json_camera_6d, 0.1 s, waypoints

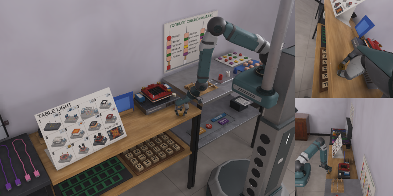R 211 102 1712, 3 84 54, -100 -3 9, 9, tips 15 29 124, 16 64 125, 6 43 71. Base. Camera 1033, -3 -84 -54
{"arm": {"position": [0.211, 0.102, 1.712], "rotation": [-0.094, 0.541, -0.836, -0.995, -0.026, 0.095], "gripper": 0.009, "thumb": [0.015, 0.029, 0.124], "index": [0.016, 0.064, 0.125], "middle": [0.006, 0.043, 0.071]}, "base": [0.000, 0.000, 0.000]}

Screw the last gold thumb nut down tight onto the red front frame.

{"arm": {"position": [0.211, 0.100, 1.711], "rotation": [-0.096, 0.543, -0.834, -0.995, -0.029, 0.096], "gripper": 0.000, "thumb": [0.016, 0.042, 0.120], "index": [0.018, 0.052, 0.122], "middle": [0.006, 0.043, 0.068]}, "base": [0.000, 0.000, 0.001]}
